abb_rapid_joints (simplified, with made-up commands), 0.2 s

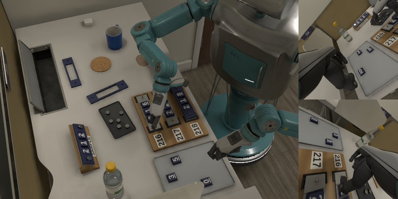R joints 80 35 -63 108 45 -79 44, 593 -109 75, 1 0 -100, 94 34 1, 36, tips 15 12 111, 16 82 112, 6 44 74. L joints 95 49 -67 105 72 -72 24, 600 188 158, 0 0 -100, -87 50 0, 22, tips 16 -21 107, 16 -73 108, 7 -44 74. Torso joints 153. Base. Camera 1214 386 1228, -46 -40 -79, -66 75 0
T_ROB_R: MoveAbsJ [79.5,34.9,-63.5,107.7,45.4,-79.0,44.4], v10, fine, tool0;
T_ROB_R: g_MoveTo 35.7;
T_ROB_R: Set_thumb [14.8,12.0,111.0];
T_ROB_R: Set_index [15.7,81.6,112.1];
T_ROB_R: Set_middle [6.4,43.8,74.0];
T_ROB_L: MoveAbsJ [95.0,49.3,-66.7,105.0,71.6,-71.9,24.3], v10, fine, tool0;
T_ROB_L: g_MoveTo 22.4;
T_ROB_L: Set_thumb [16.2,-20.7,107.0];
T_ROB_L: Set_index [16.5,-72.6,107.9];
T_ROB_L: Set_middle [6.6,-43.6,74.0];
Set_torso [152.9];
Set_base [0.0,0.0,0.0];

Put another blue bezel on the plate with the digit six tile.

T_ROB_R: MoveAbsJ [78.1,46.2,-60.6,107.0,59.1,-69.1,24.5], v400, fine, tool0;
T_ROB_R: Set_thumb [14.7,11.9,110.9];
T_ROB_R: Set_index [15.7,81.5,112.1];
T_ROB_R: Set_middle [6.4,43.8,74.2];
T_ROB_L: MoveAbsJ [95.1,49.3,-66.7,105.0,71.6,-72.0,24.3], v10, fine, tool0;
T_ROB_L: Set_thumb [16.3,-20.8,107.0];
T_ROB_L: Set_index [16.2,-71.7,107.8];
T_ROB_L: Set_middle [6.6,-43.6,73.3];
Set_base [-0.1,0.3,0.0];
